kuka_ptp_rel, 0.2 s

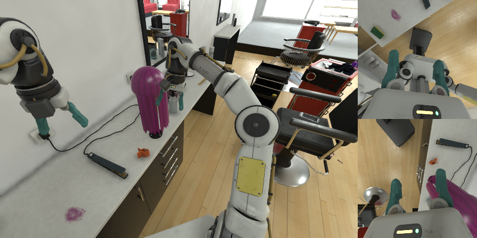R joints 42 42 81 64 154 -104 -130, 479 -132 437, -13 25 -96, 39 90 18, 72. L joints 79 28 115 80 153 -110 -151, 370 160 517, 0 0 -100, 0 -100 0, 72. Torso joints 749. Camera 23 -25 788, 71 -22 -67, -30 -95 0

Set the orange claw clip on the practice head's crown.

R: PTP_REL {A1 -0.66, A2 7.09, A3 2.71, A4 1.28, A5 -2.65, A6 3.85, A7 8.84}
L: PTP_REL {A1 0.05, A2 0.02, A3 0.06, A4 0.05, A5 0.00, A6 0.02, A7 0.02}
